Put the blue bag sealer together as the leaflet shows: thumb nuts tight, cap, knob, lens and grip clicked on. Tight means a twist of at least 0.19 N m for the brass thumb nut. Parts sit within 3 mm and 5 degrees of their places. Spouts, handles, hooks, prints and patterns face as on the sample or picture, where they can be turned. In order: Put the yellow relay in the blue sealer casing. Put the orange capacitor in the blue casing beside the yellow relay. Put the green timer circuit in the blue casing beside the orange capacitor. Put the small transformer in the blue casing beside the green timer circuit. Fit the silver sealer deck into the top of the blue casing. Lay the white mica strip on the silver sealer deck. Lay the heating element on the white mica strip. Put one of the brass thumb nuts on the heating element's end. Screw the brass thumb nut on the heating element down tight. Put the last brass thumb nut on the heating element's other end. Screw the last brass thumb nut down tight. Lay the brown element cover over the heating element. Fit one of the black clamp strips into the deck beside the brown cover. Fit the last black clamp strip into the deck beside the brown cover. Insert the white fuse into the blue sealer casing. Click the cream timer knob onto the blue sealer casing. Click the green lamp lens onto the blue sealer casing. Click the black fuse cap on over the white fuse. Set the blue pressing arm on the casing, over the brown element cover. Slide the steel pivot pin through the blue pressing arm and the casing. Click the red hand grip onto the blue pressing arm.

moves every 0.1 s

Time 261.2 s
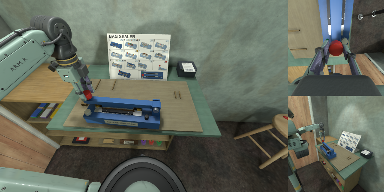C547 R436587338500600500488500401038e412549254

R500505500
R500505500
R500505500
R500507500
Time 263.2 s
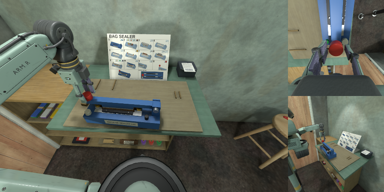C547 R436589338500600500488500401051e412550253

R500495500
R500488500
R501478500
R501469500e506484504
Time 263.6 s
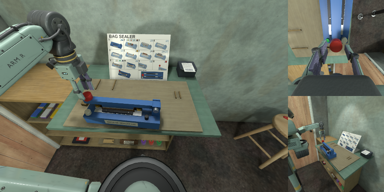C547 R436582338500600500488500401051e413548254

R500466500500500500511e507482504
R500472500e506486503
R500481500e504491503
R500489501e503495502
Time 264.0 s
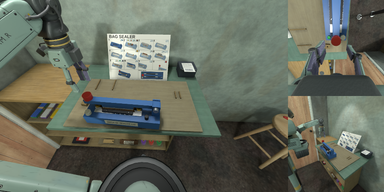C547 R436572338500600500488500401062e415542255

R500495500e502497501
R500498500
hold
hold
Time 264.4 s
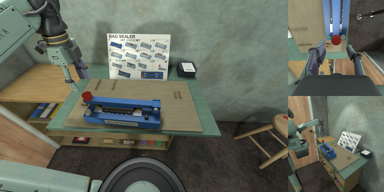C547 R436570338500600500488500401062e416540256

hold
hold
hold
hold
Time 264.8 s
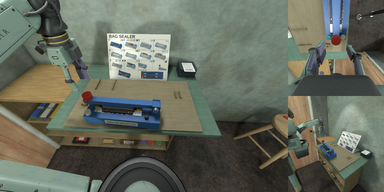C547 R436570338500600500488500401062e416540256

hold
hold
hold
hold
